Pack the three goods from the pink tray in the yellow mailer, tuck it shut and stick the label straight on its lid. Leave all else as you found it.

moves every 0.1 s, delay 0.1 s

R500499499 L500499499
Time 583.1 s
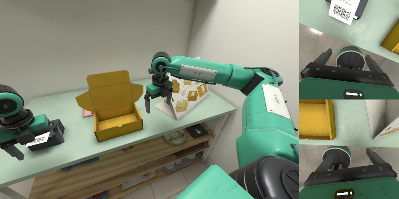C535 R508593366500600500584500554110e600552351 L401600319500600501584500554110e350559241 E466535

E509500
E533499
E565499
E598498
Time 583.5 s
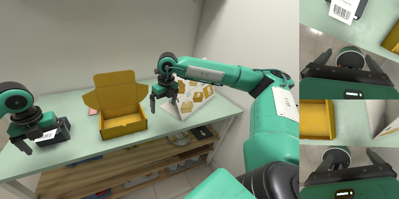C535 R524593364500600500590500544110e613552338 L412600330500600500590500544110e352559258 E473535

E622498
E633498
E629498
E611498
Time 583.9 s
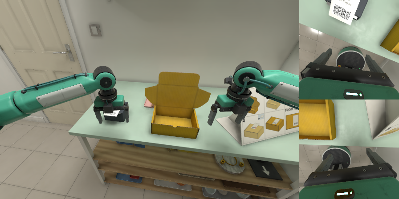C535 R582593336500600500600500498110e650553272 L467600357500600501600500498110e381559321 E501535

E580498
hold
hold
hold
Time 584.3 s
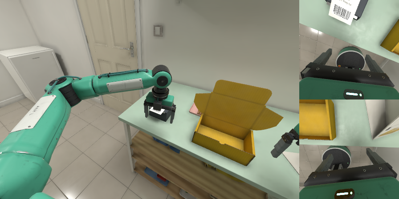C534 R613593301500600500594500465110e655553219 L510600359500600501594500465110e418560354 E520534

hold
hold
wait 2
L493499505
L485499513
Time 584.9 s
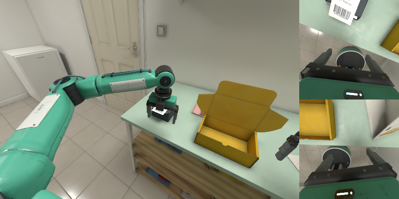C534 R613593300500600500593500464110e655553217 L511600360500600501593500464110e418560354 E521534

L476500522
L469500528
L465499532
L465499534
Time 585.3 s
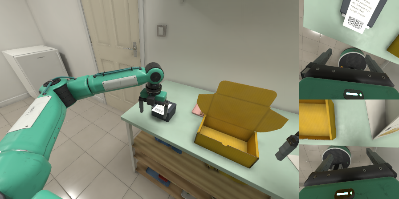C534 R613593300500600500593500464110e655553217 L501601370500600500593500464110e411560353 E521534

L465499534e479499493
L464499534e482496492
L463499534
L464500534
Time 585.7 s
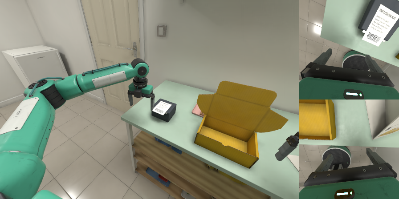C534 R613593300500600500593500464110e655553217 L486601386500600500593500464110e401560349 E521534

L464499534
L465499534
L467499532
L470499529
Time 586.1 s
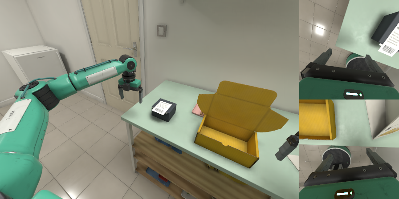C534 R613593300500600500593500464110e655553217 L469601403500600500593500464110e395561346 E521534

L477499521
L486499513e500497499
L493499505
hold
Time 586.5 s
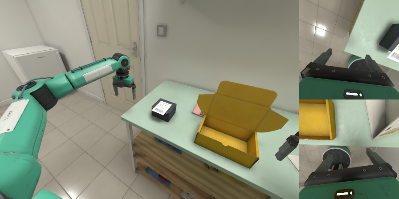C534 R613593300500600500593499464110e655553217 L462601410500600500593500464110e395560346 E521534

L500500499
hold
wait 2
L500498498
hold
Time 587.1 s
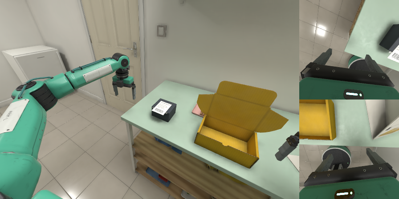C534 R613593300500600500593500464110e655553217 L462601410500600501593500464110e394560346 E521534

L499498498
hold
hold
hold
B500501498
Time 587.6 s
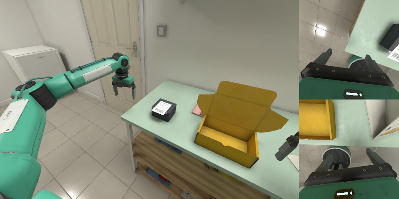C534 R613593300500600500593500464110e655553217 L462601410500600501593500464110e394560346 E521534

B501503491
B503507480
B505511470
L500500500 B506514460
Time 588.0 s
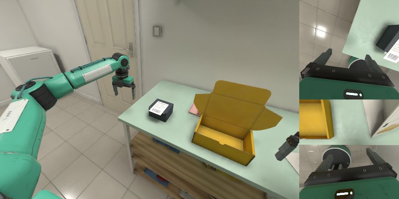C534 R613593300500600500593500464110e655553219 L462600410500600501593500464110e393560344 E521534

B508517452
B509520444
B510522437
B511524430
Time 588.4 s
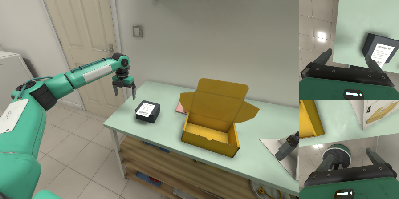C534 R613593300500600500593500464110e656553220 L462601410500600500593500464110e392560342 E521534

B512526426
B513527423
B514528421
B513527422
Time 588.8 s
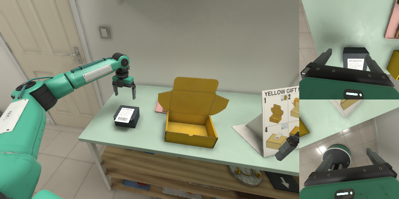C534 R614593300500600500593500464110e656553221 L462601410500600500593500464110e392560342 E521534

B513527423
B512526425
B512525429
B511523435
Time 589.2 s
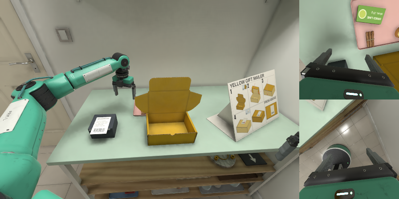C534 R614593300500600500593500464110e656553220 L462601410500600500593500464110e392560342 E521534

B509520441
B508518449
B507515457
B505512466
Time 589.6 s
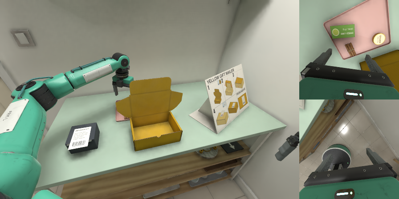C534 R613593300500600500593500464110e656553219 L462600410500600500593500464110e393560344 E521534

B503508477
B502504488
hold
hold
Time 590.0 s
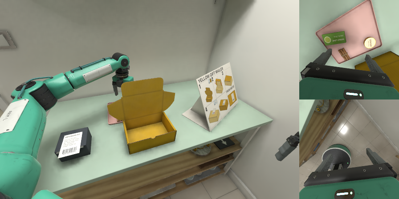C534 R613593300500600500593500464110e655553217 L462601410500600500593500464110e394560345 E521534

hold
hold
L497501501500505498500
L495503503500512496500
L491505505501519493500
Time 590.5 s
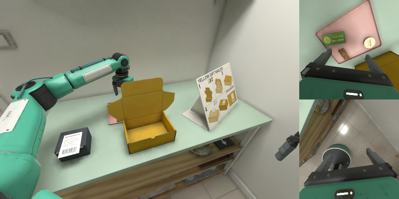C534 R613593300500600500593500464110e655553217 L461601410502600500591498459110e393561345 E521534

L488506507502524490500
L487508507503527489500
L487508508504528489500
L487508508505529489500
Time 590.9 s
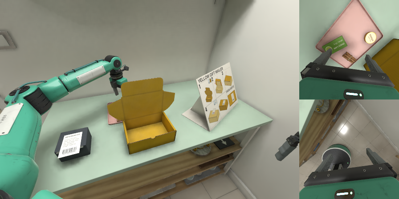C534 R613593300500600500593500464110e655553217 L457604413514599500573489432110e389564343 E521534

L487507508506528489500
L487507508508528489500e492507494
L487507508509527489500e493505495
L488507507509526489500
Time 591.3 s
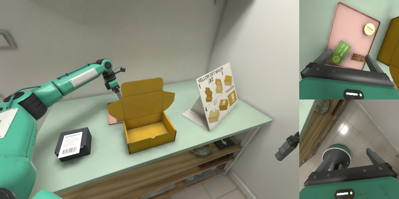C534 R613593300500600500593500464110e655553217 L452608417531595499535488407110e384568340 E521534

L489506506509523490500
L491504505508517492500
L494502503506511495500
L498500501503506498500
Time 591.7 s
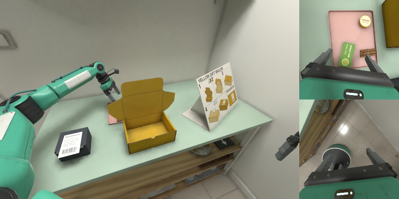C534 R614593300500600500593499464110e655553217 L447611420544590498500497400110e382570338 E521534

hold
hold
hold
L499506498500500500477
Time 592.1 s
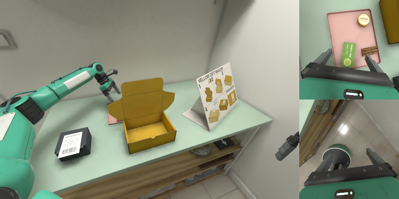C534 R614593300500600500593500464110e655553217 L446611421545589497495500400110e382571338 E521534

L499514498
L499521498
L499523498
L499523498
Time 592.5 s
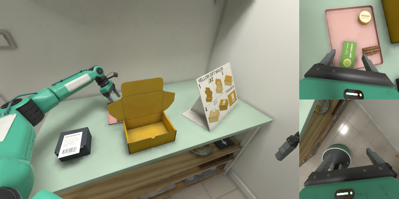C534 R614593300500600500593499464110e655553217 L446617421545589497495500400087e381573337 E521534

L500520498
L500517498
L500513499
L500506499
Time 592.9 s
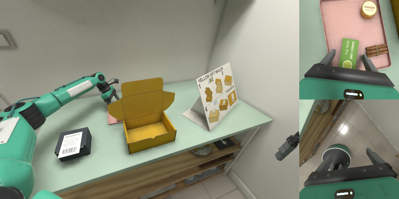C534 R614593300500600500593499464110e655553217 L446627420545589497495500400087e381577336 E521534

hold
hold
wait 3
L500499500
hold
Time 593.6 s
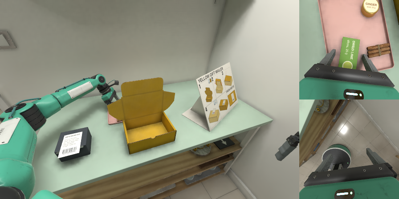C534 R614593300500600500593499464110e655553217 L446628420545589497495500400087e382578336 E521534

hold
hold
L500498499500500500463
hold
hold
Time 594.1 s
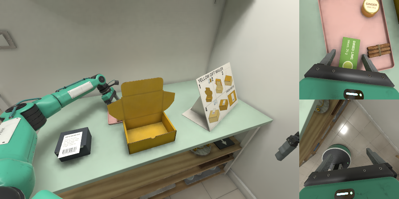C534 R614593300500600500593499464110e655553217 L446628421545589497495500400066e382578337 E521534

hold
hold
hold
L500493499e501496501
L501483499e500490501
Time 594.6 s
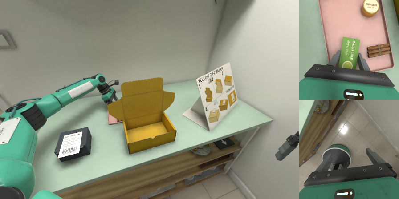C534 R614593300500600500593499464110e655553217 L446628421545589497495499400055e382577337 E521534

L503470497500498501500
L506460494499496502500
L511454491499493502500
L517451487498489503500
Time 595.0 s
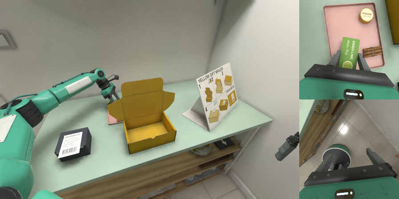C534 R614593300500600500593499464110e655553217 L447617419544590498498499400055e381573337 E521534

L520450485497486504500
L522450484497486504500
L522451484498486504500e506479506
L521451484498485504500
